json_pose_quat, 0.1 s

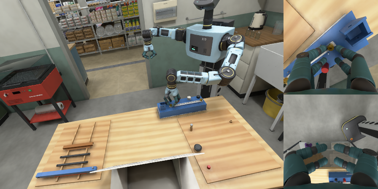R 362 -341 234, 0 0 -100, -87 50 0, 13, tips 19 -15 109, 19 14 109, -19 15 109, -19 -15 109. L 538 116 93, 0 0 -100, 36 -93 0, 21, tips 19 19 131, 19 -18 131, -19 -18 131, -19 18 131. Base. Camera 1083 678 770, -39 -70 -60, -81 57 -14
{"right": {"position": [0.362, -0.341, 0.234], "rotation": [0.001, -0.500, 0.866, 0.000], "gripper": 0.013, "thumb": [0.019, -0.015, 0.109], "index": [0.019, 0.014, 0.109], "middle": [-0.019, 0.015, 0.109], "ring": [-0.019, -0.015, 0.109]}, "left": {"position": [0.538, 0.116, 0.093], "rotation": [0.001, 0.983, 0.183, 0.001], "gripper": 0.021, "thumb": [0.019, 0.019, 0.131], "index": [0.019, -0.018, 0.131], "middle": [-0.019, -0.018, 0.131], "ring": [-0.019, 0.018, 0.131]}, "base": [0.000, 0.000, 0.000]}

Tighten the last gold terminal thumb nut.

{"right": {"rotation": [0.000, -0.500, 0.866, 0.000], "gripper": 0.012, "thumb": [0.019, -0.014, 0.109], "middle": [-0.019, 0.014, 0.108], "ring": [-0.019, -0.014, 0.108]}, "left": {"gripper": 0.019, "thumb": [0.019, 0.017, 0.131], "index": [0.019, -0.016, 0.131], "middle": [-0.019, -0.016, 0.131], "ring": [-0.019, 0.016, 0.131]}}
